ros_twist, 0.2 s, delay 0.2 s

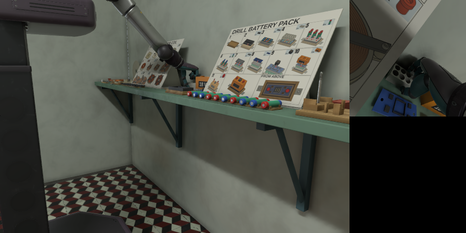R 700 194 824, 31 0 -95, 95 0 31, 26, tips 15 19 124, 16 76 125, 6 44 66, -10 40 59, -21 40 53. Base. Camera -60 -867 907, 51 84 -19, 85 -52 0

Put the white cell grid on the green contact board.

twist: {linear: {x: -0.009, y: -0.011, z: 0.137}, angular: {x: 0.00, y: 0.00, z: 0.00}}
gripper: {position: 0.012}
thumb: {thumb_x: 0.000, thumb_y: 0.000, thumb_z: 0.000}
index: {index_x: 0.000, index_y: 0.000, index_z: 0.000}
middle: {middle_x: 0.000, middle_y: 0.005, middle_z: 0.000}
ring: {ring_x: -0.005, ring_y: 0.004, ring_z: -0.007}
little: {little_x: 0.000, little_y: 0.000, little_z: 0.000}
cmd_vel: {linear: {x: 0.000, y: 0.000}, angular: {z: 0.00}}
